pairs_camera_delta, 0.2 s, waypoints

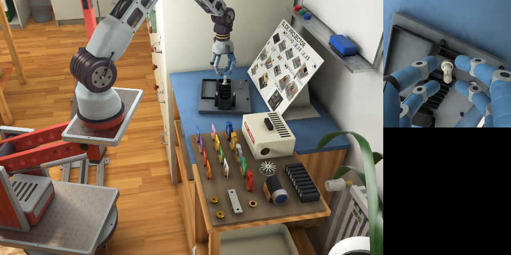R 145 -257 1712, 6 84 54, 92 -25 29, 20, tips 18 -18 147, 18 18 146, -18 18 147, -18 -18 147. Base. Camera 924, -1 -79 -61

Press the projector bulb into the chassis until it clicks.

position x=+0 y=-3 z=-2 rotation rx=+0.0 ry=+0.1 rz=+0.3 grip=+1 thumb thumb_x=+0 thumb_y=+1 thumb_z=+0 index index_x=+0 index_y=+1 index_z=+0 middle middle_x=+0 middle_y=+0 middle_z=+0 ring ring_x=+0 ring_y=+0 ring_z=+0 | base forward=+0 left=+0 turn_left=+0.0
